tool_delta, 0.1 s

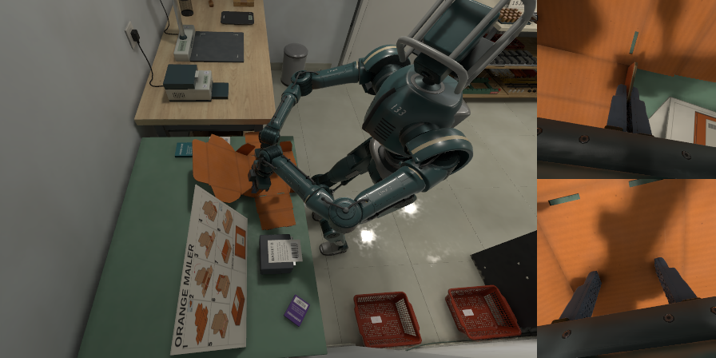R 42 886 634, 0 100 0, 98 0 22, 70. L -14 834 489, -26 96 -7, 20 -2 -98, 3. Base. Camera 901, 4 84 54, 100 -5 0

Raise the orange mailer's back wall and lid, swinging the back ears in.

R500499516499500501501 L532497502502492501501 B500500500
